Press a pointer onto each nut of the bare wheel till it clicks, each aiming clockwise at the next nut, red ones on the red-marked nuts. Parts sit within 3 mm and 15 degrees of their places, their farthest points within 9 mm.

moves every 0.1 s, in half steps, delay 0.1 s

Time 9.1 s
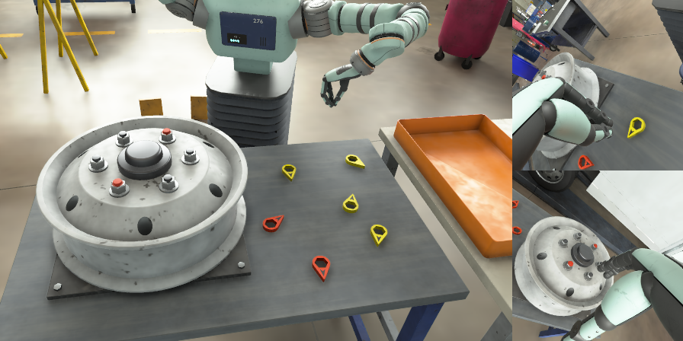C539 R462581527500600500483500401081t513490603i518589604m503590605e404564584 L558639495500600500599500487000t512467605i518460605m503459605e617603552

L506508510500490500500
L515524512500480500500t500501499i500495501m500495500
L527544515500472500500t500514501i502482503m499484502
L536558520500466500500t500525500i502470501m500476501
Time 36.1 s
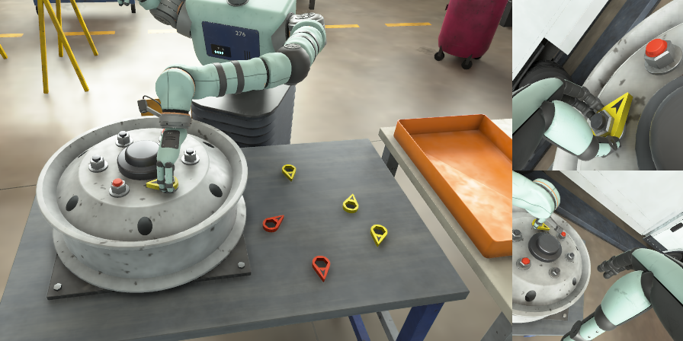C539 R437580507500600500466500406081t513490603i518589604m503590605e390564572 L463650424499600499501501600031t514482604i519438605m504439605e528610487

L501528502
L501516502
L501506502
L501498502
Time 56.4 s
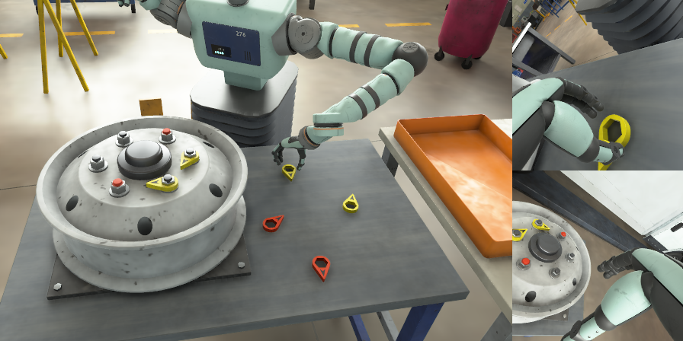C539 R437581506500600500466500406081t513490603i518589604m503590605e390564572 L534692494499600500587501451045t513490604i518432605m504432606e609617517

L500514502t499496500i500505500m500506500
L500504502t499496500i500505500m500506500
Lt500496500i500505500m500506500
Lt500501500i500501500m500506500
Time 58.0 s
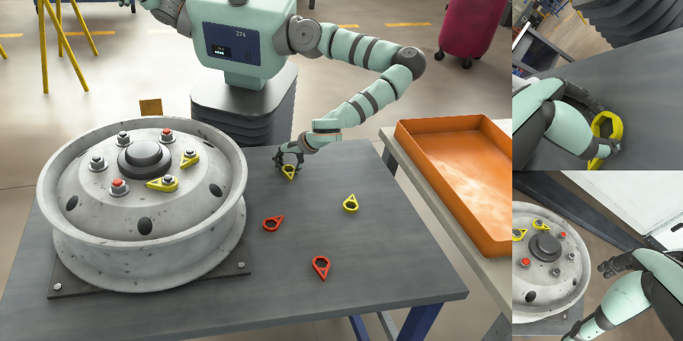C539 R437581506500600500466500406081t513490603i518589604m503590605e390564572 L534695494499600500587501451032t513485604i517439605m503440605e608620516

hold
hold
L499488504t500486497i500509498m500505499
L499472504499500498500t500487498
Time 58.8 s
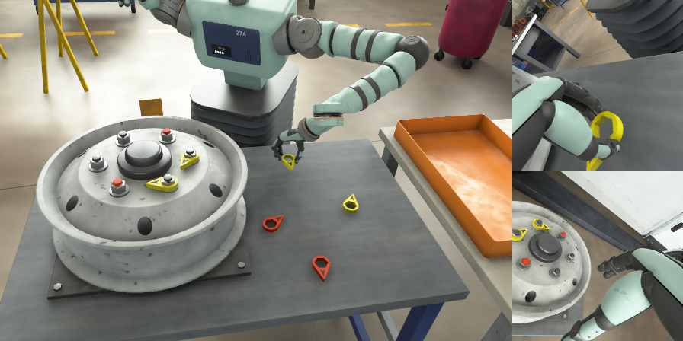C539 R437581506500600500466500406081t513490603i518589604m503590605e390564572 L533682493500600499591499459033t512485604i518439605m503440605e609613518

L457404491500466500500
L445410488500466502500
L436416484500464502500
L428422482502464500500
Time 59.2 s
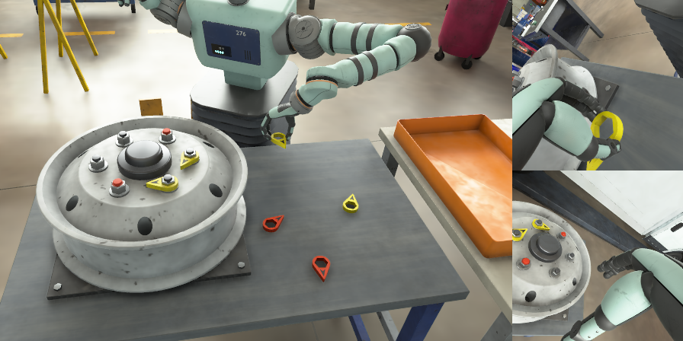C539 R437581506500600500466500406081t513490603i518589604m503590605e390564572 L524665491501600499598499480033t512485604i518439605m503440605e609607519

L422432480502466500500
L415440478500464502500
L411446477500464502500e434500434
L409450477500464502500
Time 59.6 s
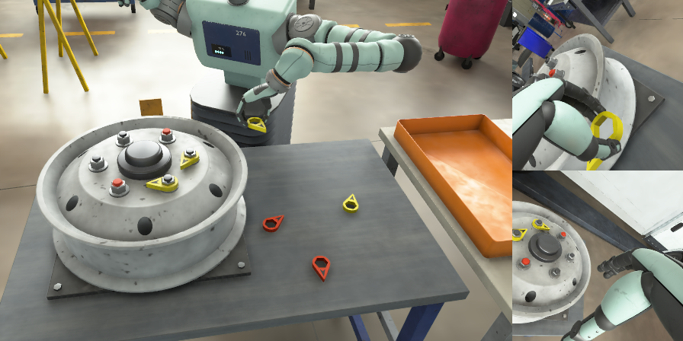C539 R437581506500600500466500406081t513490603i518589604m503590605e390564572 L505648485501600500599499510033t512485604i518439605m503440605e600609508

L407458476500464502500
L403462475498464501500
L401468475498464501500
L401472475500466500500
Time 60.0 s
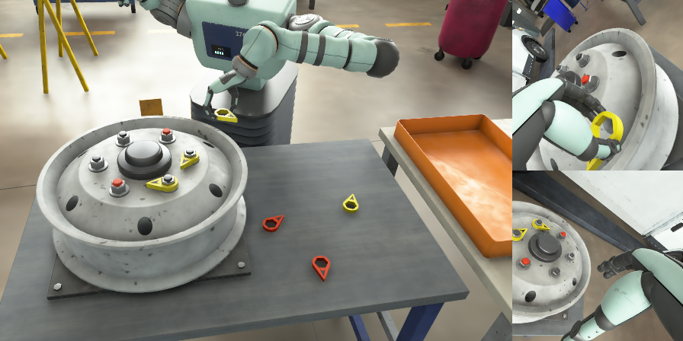C539 R437581506500600500466500406081t513490603i518589604m503590605e390564572 L484640479501600500593500536033t512485604i518439605m503440605e581607494

L401478475500466500500
L401482475498464501500
L400486472498464501500
L400490472498464501500
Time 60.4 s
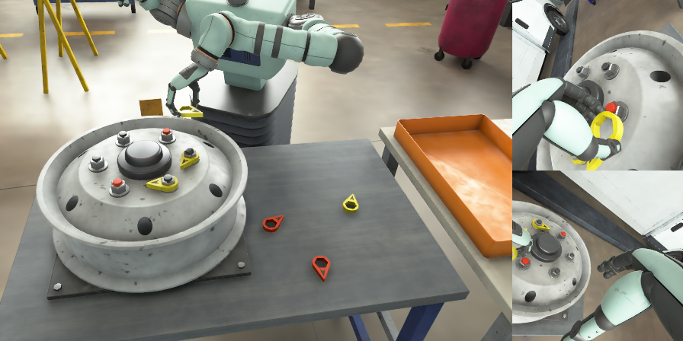C539 R437581506500600500466500406081t513490603i518589604m503590605e390564572 L462635473501600500581499559033t512485604i518439605m503440605e558601487

L400496472498464501500
L402500473500464502500
L407502474500464502500
L419504477498466501500
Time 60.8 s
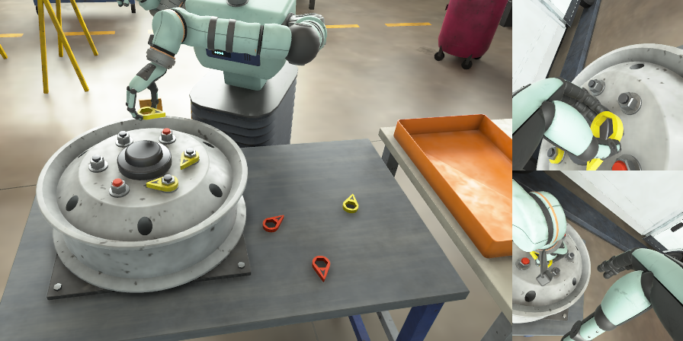C539 R437581506500600500466500406081t513490603i518589604m503590605e390564572 L443634468501600500564499577033t512485604i518439605m503440605e532598488

L440508483498470501500
L464510489498474500500
L483508494498482500500
hold
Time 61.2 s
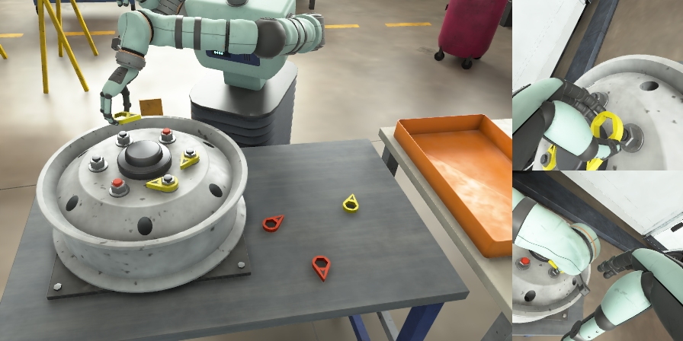C539 R436581507500600500466500406081t513490603i518589604m503590605e390564572 L428636464501600500544500590033t512485604i518439605m503440605e514597495

hold
hold
hold
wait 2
L506498501
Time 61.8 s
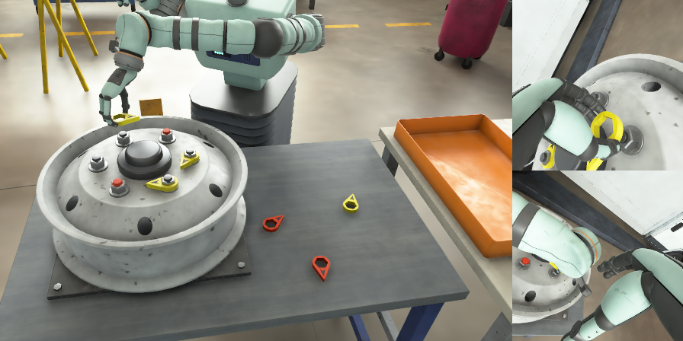C539 R437581506500600500466500406081t513490603i518589604m503590605e390564572 L428636463501600499542500591033t512485604i518439605m503440605e512598495

hold
hold
L504498501
L504512499500496500500t501484497i499510498m501505499
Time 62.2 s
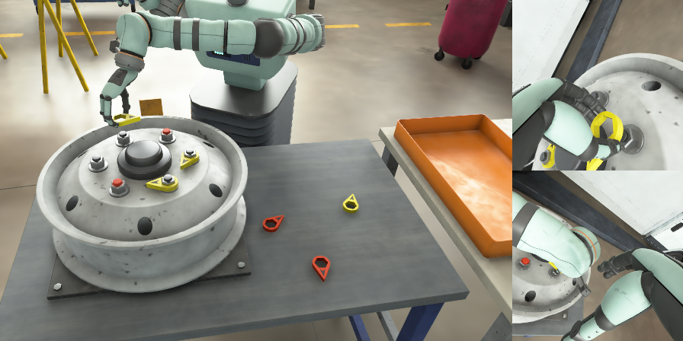C539 R437581506500600500466500406081t513490603i518589604m503590605e390564572 L428637463501600499542500591033t512485604i518439605m503440605e512598495

L505526497500492500500t501480496i499513497m501507498
L502536499t502480495
L502538500500498500500t502479495i500513497m500508498
L504530501
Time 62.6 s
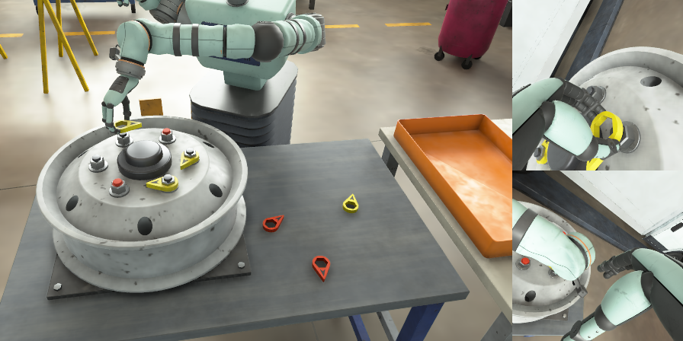C539 R437581507500600500466500406081t513490603i518589604m503590605e390564572 L428642463501600499539500592032t512484604i517439605m504440606e512600495

L503522503
L503510503
hold
L502498500
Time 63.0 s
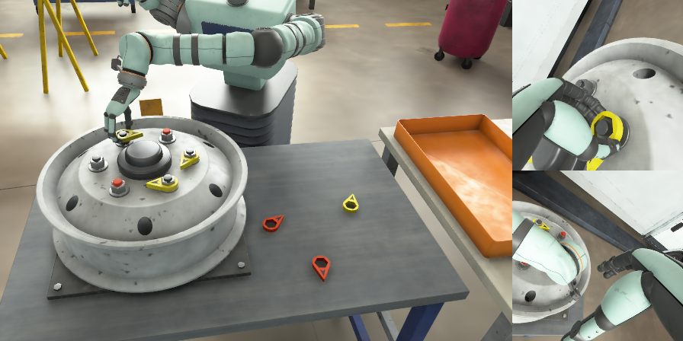C539 R437581507500600500466500406081t513490603i518589604m503590605e390564572 L428648463501600499539500592032t512484604i518439605m504440606e512603494

hold
L504498501t502476494i499516496m500509497
L504506501500498502500t503469490i499520494m500511496
L504516501t503468489i499521493m500512496
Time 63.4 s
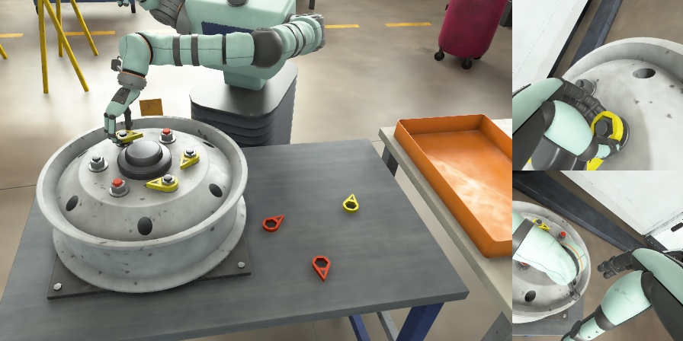C539 R437581507500600500466500406081t513490603i518589604m503590605e390564572 L428648463501600499539500592032t512484604i518439605m504440606e512603494

L502520500
L502522500
L504526501
L504530501
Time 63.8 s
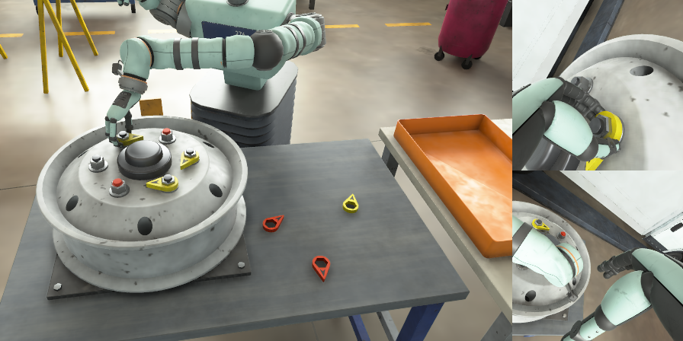C539 R437581507500600500466500406081t513490603i518589604m503590605e390564572 L428650463500600499538501592031t512484604i517440605m503440605e512605493

L502532499
L502530499
L502520499
L502508499
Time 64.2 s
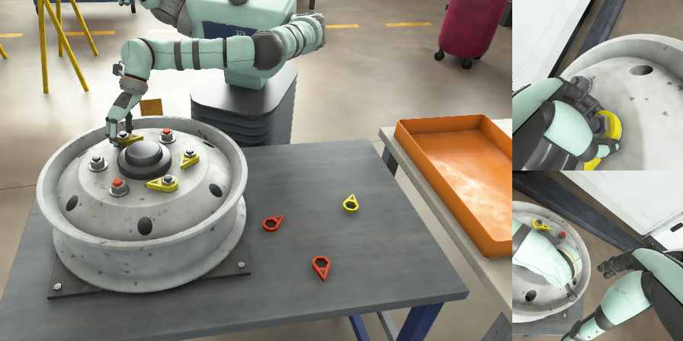C539 R437581507500600500466500406081t513490603i518589604m503590605e390564572 L428651463499600498538502592031t512484604i517440605m503440605e512605493

L502500499
L504496501
L504496501
L504496501
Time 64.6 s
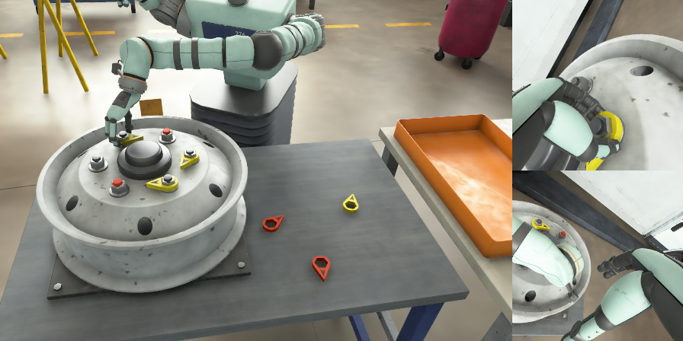C539 R437581506500600500466500406081t513490603i518589604m503590605e390564572 L428650463500600499538501592031t512484604i517440605m503441605e512605493

hold
hold
L504498501t503475493i500515496m500509497
L504500501502500500500t501491499i500505499m500503499
Lt500501500i500499500m500499500
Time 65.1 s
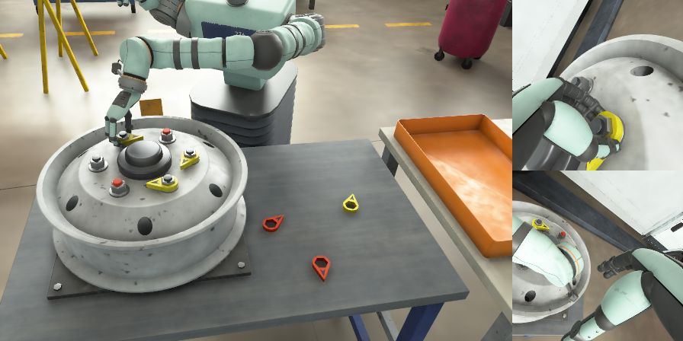C539 R436581507500600500466500406081t513490603i518589604m503590605e390564572 L428650463500600499538501592031t512484604i517440605m503440605e512605493

Lt500501500i500499500m500499500
Lt500501500i500498500m500498500
Lt500502500i500498500m500498500
Lt500505500i500494500m500494500
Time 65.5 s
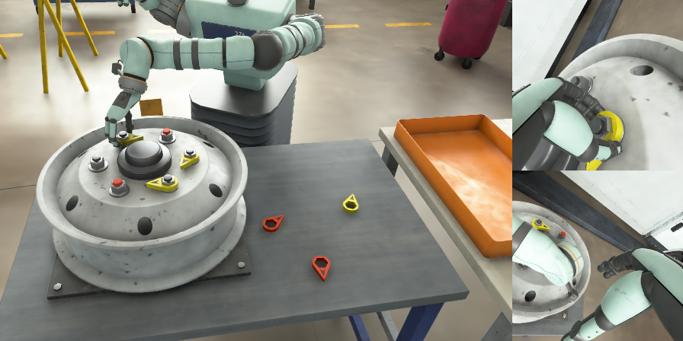C539 R437581507500600500466500406081t513490603i518589604m503590605e390564572 L428650463500600500538500592036t512487604i517438605m503438605e512605493

Lt500510500i500489500m500489500
L501492502t500507500i500492500
L503478503t500503500
L506458501500502500500i501499500
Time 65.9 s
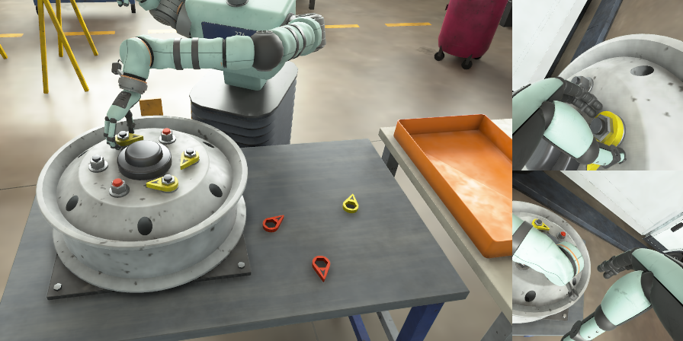C539 R437581506500600500466500406081t513490603i518589604m503590605e390564572 L428650462500600500538500592053t512495605i517429605m503429606e512605493

L514438502500508500500
L531428502500514500500
L562440499500518500500e571472481
L592462496500520500500t501500500e596480473
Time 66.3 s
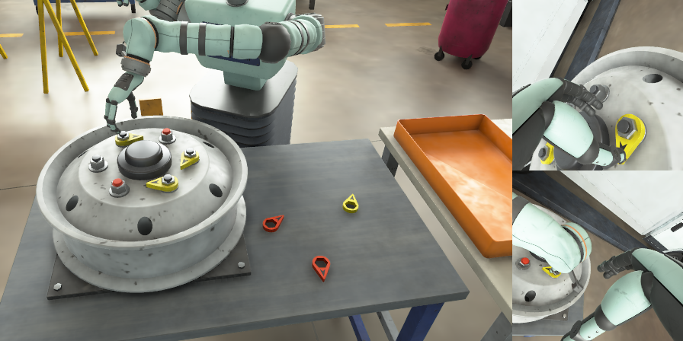C539 R436581507500600500466500406081t513490603i518589604m503590605e390564572 L433637463500600500545500589055t512495604i518428605m503427605e516599493

L604484496500520500500
L608498497502520500500
L606506498502520500500
L606512498500520498500
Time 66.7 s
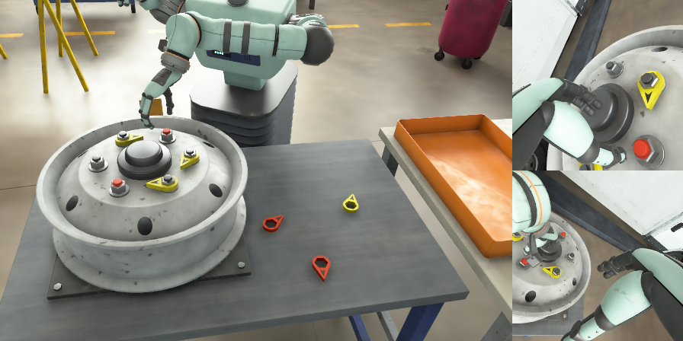C539 R437581506500600500466500406081t513490603i518589604m503590605e390564572 L455634462499600500558501581055t513495604i518428605m503427605e540597488

L606516498500522498500
L606518498502522499500
L604520497502520499500
L604520497500520498500
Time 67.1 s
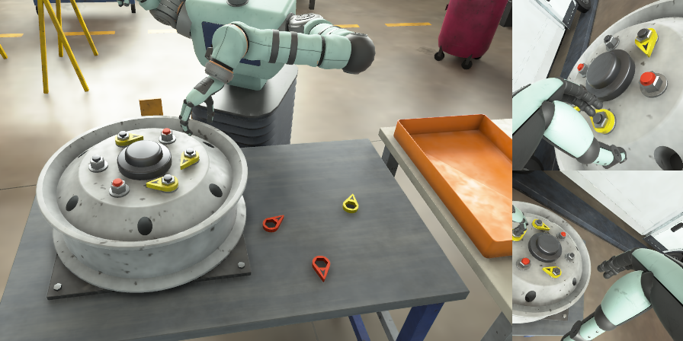C539 R437581506500600500466500406081t513490603i518589604m503590605e390564572 L478638461500600500570501571055t513495604i518428605m503427605e565602489

L604522497500520500500
L601524499502520500500
L601526499502522499500
L602526497500522498500
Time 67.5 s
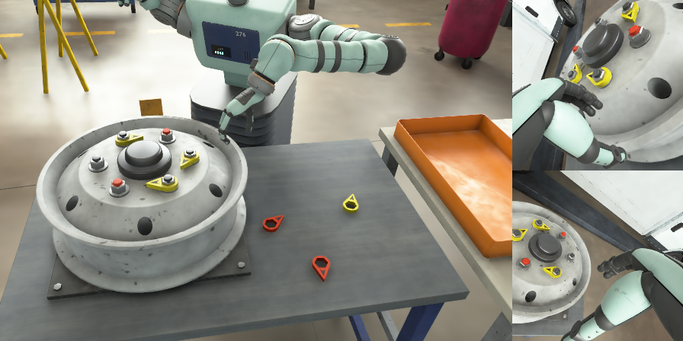C539 R437581506500600500466500406081t513490603i518589604m503590605e390564572 L497643460499600499579501561055t513495604i518428605m503427605e586606497

L602528497500520498500
L599528498500520498500
L598530498500520498500
L596532497500520500500
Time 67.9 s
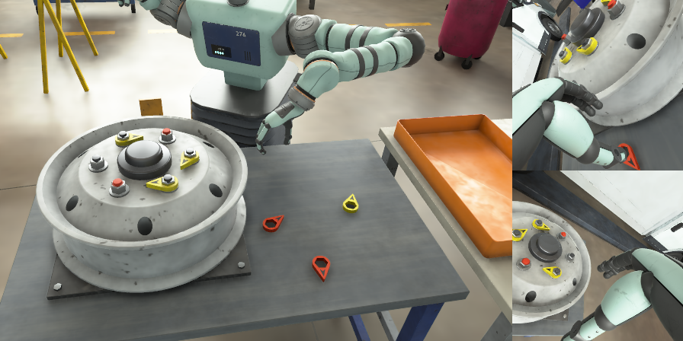C539 R437581506500600500466500406081t513490603i518589604m503590605e390564572 L522650459500600500589500546055t513495604i518428605m503427605e602606510

L596534497500522500500
L595536499500522498500
L595540499500522498500
L591542498500522498500
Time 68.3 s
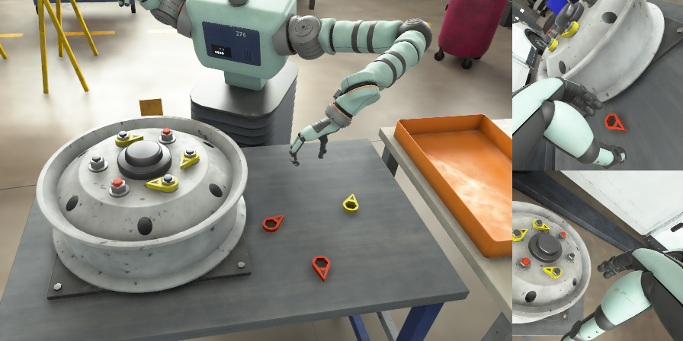C539 R437581506500600500466500406081t513490603i518589604m503590605e390564572 L544659458499600500595501531055t513495604i518428605m503427605e609604521

L589546500500520498500
L587554499499520498500
L579560499498522500500
L568566499500522498500
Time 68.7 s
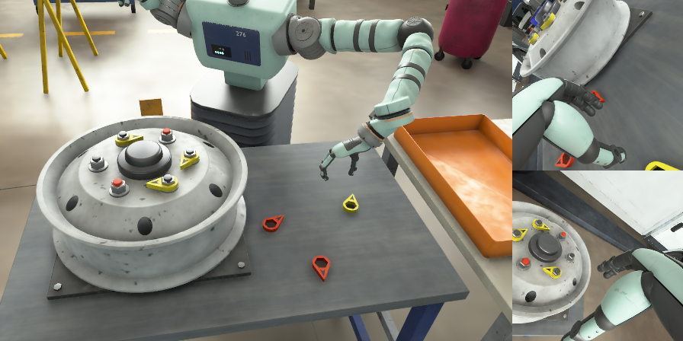C539 R437581506500600500466500406081t513490603i518589604m503590605e390564572 L563670458499600500599501516055t513495604i518428605m503427605e611604524

L551566501500522498500e499546481
L534560503499520498500e500552484
L518544502499516498500
L505526503500512500500
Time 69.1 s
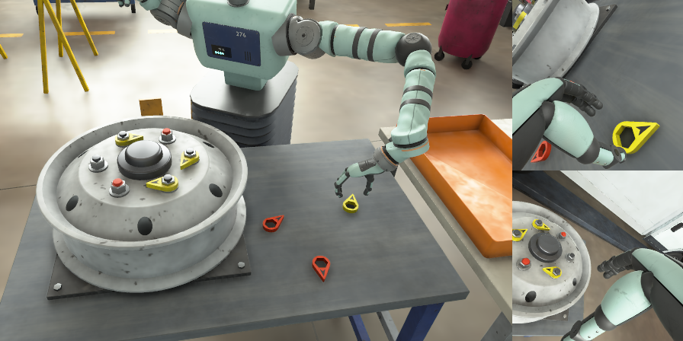C539 R437581506500600500466500406081t513490603i518589604m503590605e390564572 L574685457500600500600500501055t513495604i518428605m503427605e611613521

hold
L498500501
L498496501
hold
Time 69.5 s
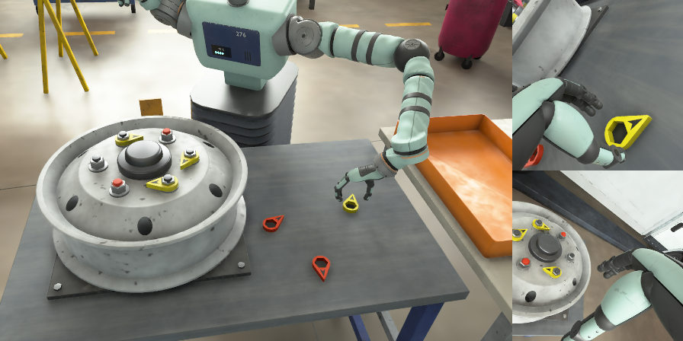C539 R437581506500600500466500406081t513490603i518589604m503590605e390564572 L574687457499600500600501497055t513495604i518428605m503427605e611616520

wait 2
L497494503
hold
L498496501
L498496501
hold
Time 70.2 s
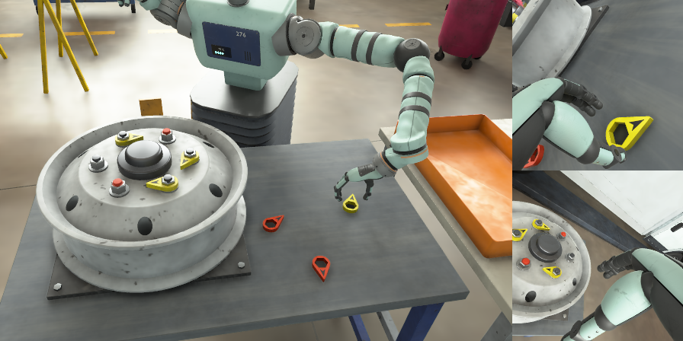C539 R437581506500600500466500406081t513490603i518589604m503590605e390564572 L573687457499600500600501497055t513495604i518428605m503427605e611616520

Lt500499500i500501500m500501500
L499508504t500495500i500505500m500505500
L499524504499502498500
L500530502t500495500i500505500m500505500
L500526502t500495500i500505500m500505500
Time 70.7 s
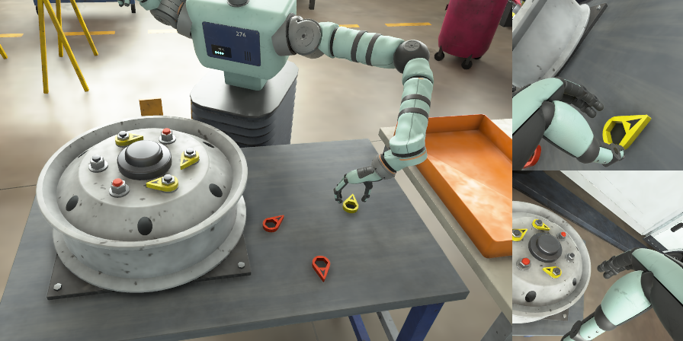C539 R437581506500600500466500406081t513490603i518589604m503590605e390564572 L573690457500600500600500496048t513491605i518431605m503431605e610617519

L499518504i500505500m500505500
L499506504t500496500i500505500m500505500
Lt500496500i500505500m500506500
Lt500501500i500499500m500506500
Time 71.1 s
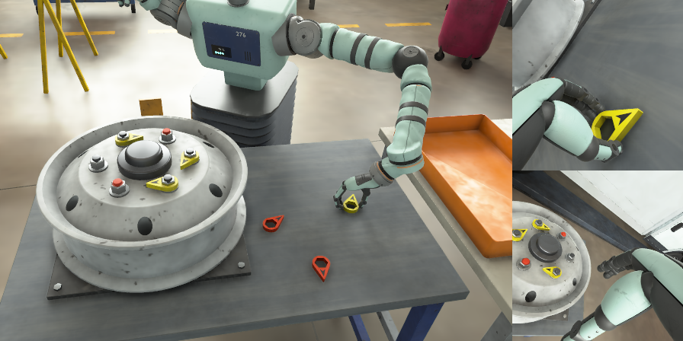C539 R437581506500600500466500406081t513490603i518589604m503590605e390564572 L573695457500600500600500496039t513487605i518436605m503436605e610620518

L500498502i500499500m500506500
Lt500499500i500501500m500501500
Lt500491499i500506499m500501499
Lt500486498i499508499m500502499
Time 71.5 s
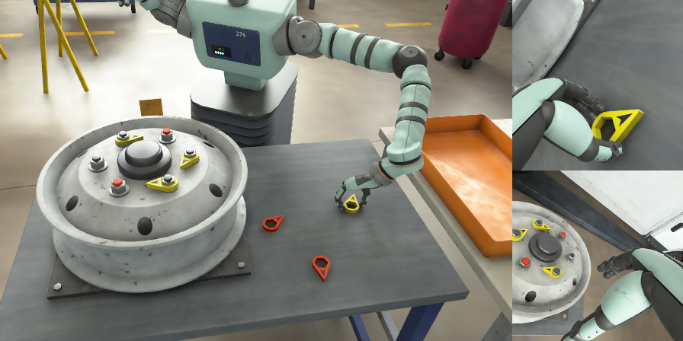C539 R437581506500600500466500406081t513490603i518589604m503590605e390564572 L573695457500600500600500496037t513489605i518437605m503441606e610620518

hold
Lt501488498i499508499m501504499
hold
L496484501t501489499
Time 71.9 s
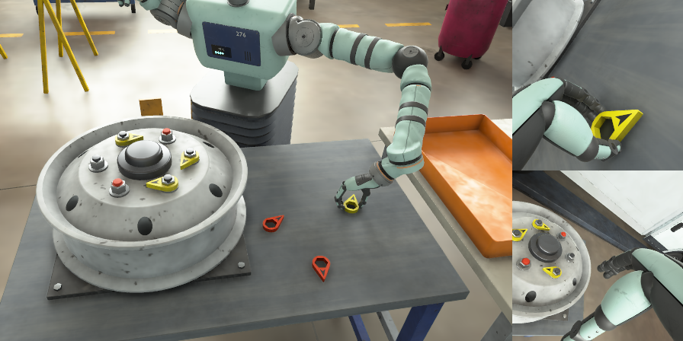C539 R437581506500600500466500406081t513490603i518589604m503590605e390564572 L573695457500600500600500496034t513486604i517438605m503441605e610620518

L494468500t501490499i500507499m500504499
L482448499500498502500
L468430496500496502500
L455418491500494500500
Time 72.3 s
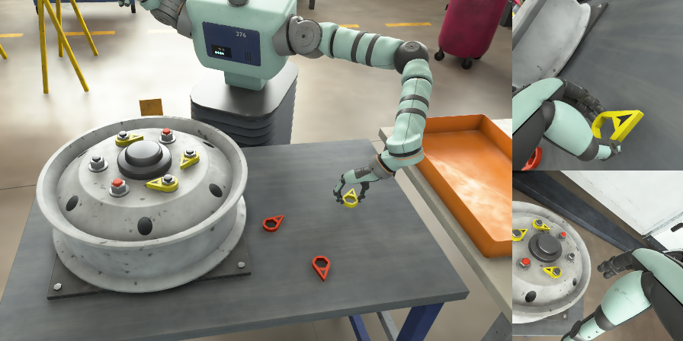C539 R437581506500600500466500406081t513490603i518589604m503590605e390564572 L571687457500600500600500497034t513486605i518438606m503441605e610617519

L442414485500492500500
L430416482500492500500
L422424480500492500500
L419430479500492502500
